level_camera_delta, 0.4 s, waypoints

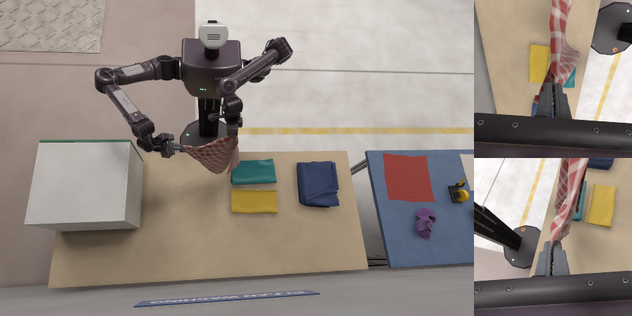R -142 1372 529, 61 76 22, 33 1 -94, 2. L 103 1219 543, 6 99 -15, -4 15 99, 2. Base. Camera 2686, 10 94 33, 99 -10 0

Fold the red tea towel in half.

R462480525494511518502 L492527524505501506498 B500500500
